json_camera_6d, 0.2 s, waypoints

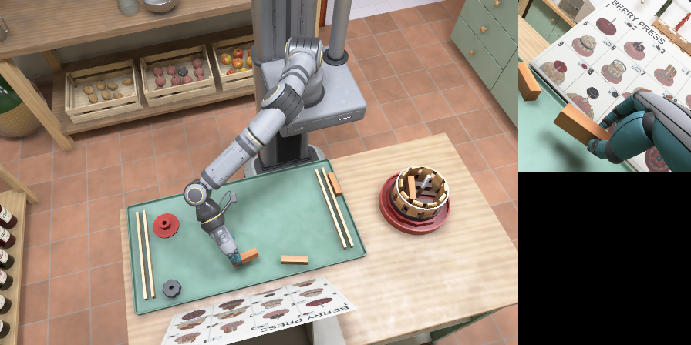R -57 235 1105, 29 67 68, 33 60 -73, 6, tips 13 26 104, 14 51 105, 6 37 53. Base. Camera 1128, -5 -52 -85
{"arm": {"position": [-0.057, 0.235, 1.105], "rotation": [0.896, -0.442, 0.048, 0.335, 0.599, -0.727], "gripper": 0.006, "thumb": [0.013, 0.026, 0.104], "index": [0.014, 0.051, 0.105], "middle": [0.006, 0.037, 0.053]}, "base": [0.000, 0.000, 0.000]}

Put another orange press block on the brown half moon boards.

{"arm": {"position": [-0.035, 0.220, 1.092], "rotation": [0.889, -0.455, 0.056, 0.350, 0.594, -0.725], "gripper": 0.000, "thumb": [0.014, 0.038, 0.100], "index": [0.015, 0.040, 0.101], "middle": [0.006, 0.037, 0.054]}, "base": [0.000, 0.000, 0.000]}
